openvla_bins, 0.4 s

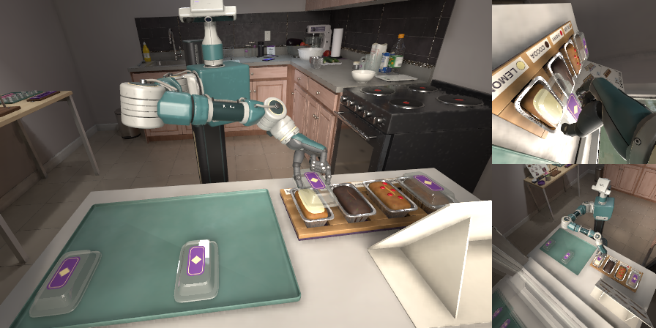R 188 49 700, 10 99 -8, 99 -9 8, 43, tips 15 7 124, 15 85 125, 6 45 65, -10 42 58, -22 42 52. Base. Camera 516, -4 -87 -49

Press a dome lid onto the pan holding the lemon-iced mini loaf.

128 130 130 128 128 128 74 127 128 128 128 128 128 128 128 128 127 129 127 128 128 128 128 128 128
